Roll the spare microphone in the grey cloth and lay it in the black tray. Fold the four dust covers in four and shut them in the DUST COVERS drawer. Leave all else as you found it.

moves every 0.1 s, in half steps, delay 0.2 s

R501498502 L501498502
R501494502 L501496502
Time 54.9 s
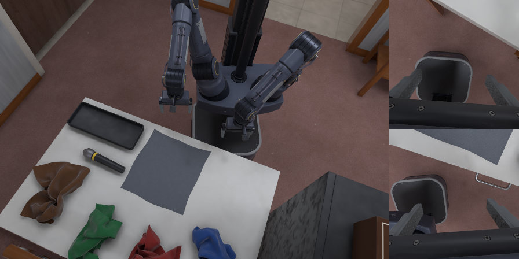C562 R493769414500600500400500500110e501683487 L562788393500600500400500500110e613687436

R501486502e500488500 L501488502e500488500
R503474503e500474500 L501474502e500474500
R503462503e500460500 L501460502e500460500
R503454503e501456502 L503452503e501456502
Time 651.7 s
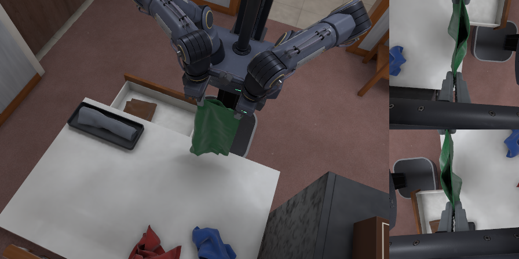C562 R515687371513599495463501407003e473641443 L544687360489599505538500593003e613630404

B500463500
B500451500
B500441500
B500436500
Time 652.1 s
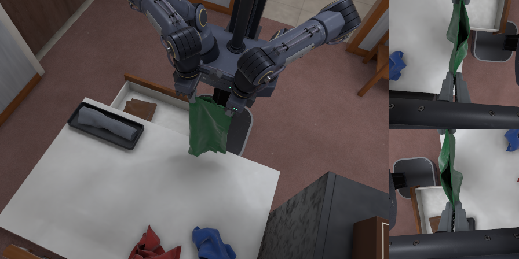C562 R503687376513599495463501407003e460641448 L532687364489599505538500593003e601630408

B500437500
B500441500
B500448500
B500459500
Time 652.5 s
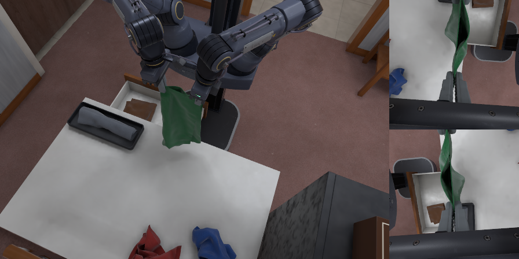C562 R479687385513599495463501407003e437641457 L508687374489599505538500593003e578630418

B500474500
hold
hold
hold
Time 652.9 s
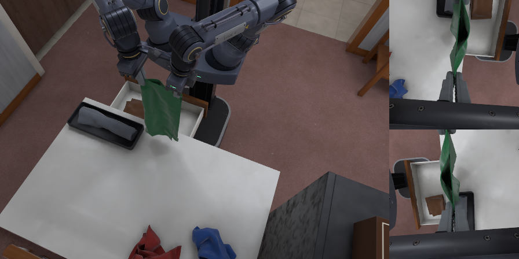C562 R468687390514599495463501407003e426641461 L496687379489599504538500593003e567630422

hold
hold
hold
hold
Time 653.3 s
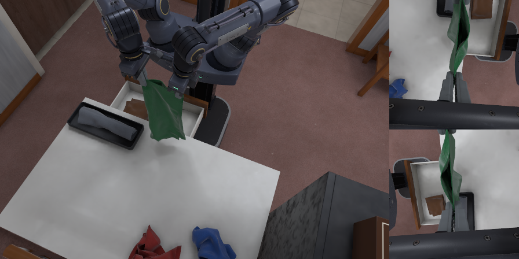C562 R469687389513599495463501407003e426641461 L497687378489599505538500593003e567630422

R501498502500500500500 L501498502500500500500
L501498502
hold
hold
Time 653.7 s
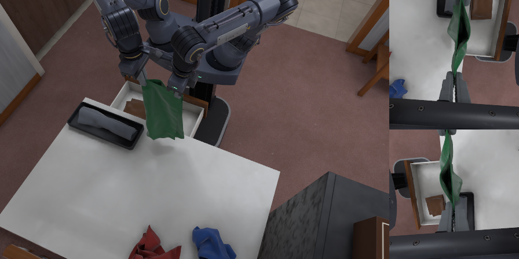C562 R469687389513599495463501407003e426641461 L497687378489599505537500593003e567630422

hold
hold
hold
hold
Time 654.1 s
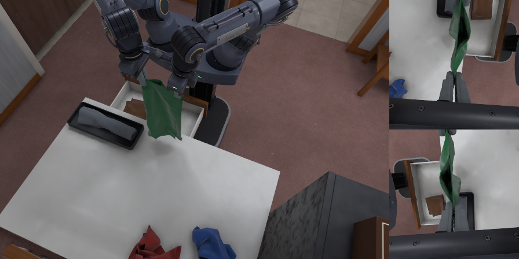C562 R469687389513599495463501407003e426641461 L497687378489599505537500593003e567630422

hold
hold
hold
hold
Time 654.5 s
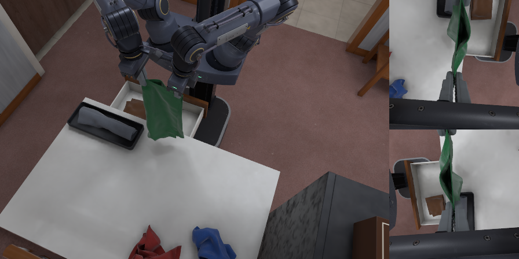C562 R469687389513599495463501407003e426641461 L497687378489599505537500593003e567630422

hold
hold
hold
hold
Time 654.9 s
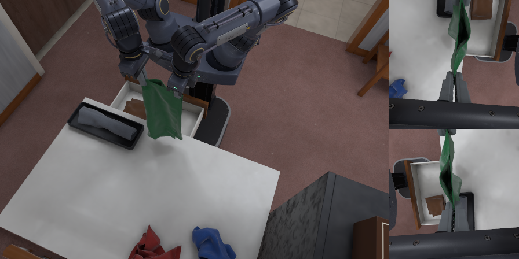C562 R469687389513599495463501407003e426641461 L497687378489599505537500593003e567630422

hold
hold
hold
hold
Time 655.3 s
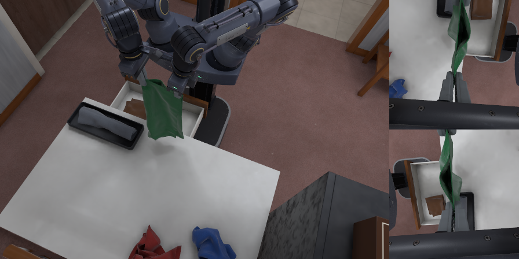C562 R469687389513599495463501407003e426641461 L497687378489599505537500593003e567630422

hold
hold
hold
R495500536503500503500 L502500533501500497500
R491500570506500504500 L500500566502500495500
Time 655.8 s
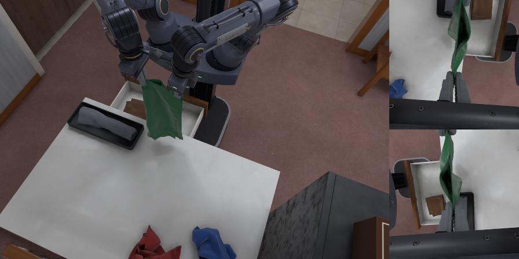C562 R469687389513599495463501407003e426641461 L497687378489599505537500593003e567630422

R490500590506500504500 L501500585502500493500
R493500586506500504500 L506502581501500491500
R502502583509500505500 L513504577503500490500
R510504580509502505500 L522506573
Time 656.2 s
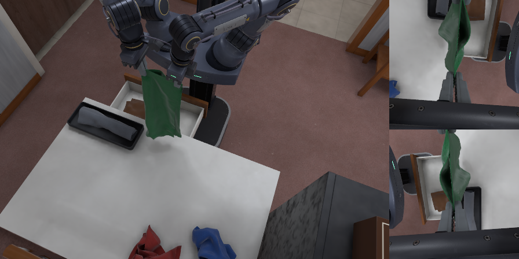C562 R468687404511599498464503407003e424636473 L496687393492599506537497593003e569627428

R516508580508502503500 L529510574504502494500
R523514581507500502500e501484551 L534514577504502494500
R525522580508500499500 L537522578506500493500
R525530580507500497500 L539530577507500495500
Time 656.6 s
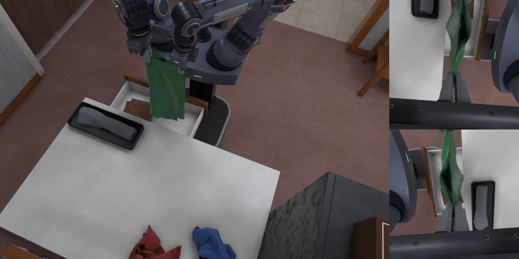C562 R472689419509600503463506407003e425631484 L500689408495599509537494593003e574624436

R526534576507500497500 L536536570507500495500
R524538572508500499500 L535540566507500495500
R519544565508500499500 L530544561504502494500
R516546556506500498500 L528546554504502494500
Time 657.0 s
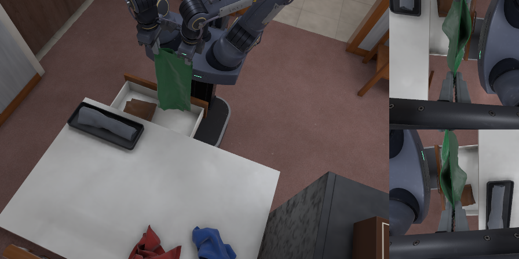C562 R478696434511599507463511408003e427628493 L506696423496599514536489593003e580623443

R515552554506500498500 L526554550
R515556550506500500500 L526558544505500496500
R513562544506500500500 L524562540505502496500
R510564537506500500500 L522564534505502496500
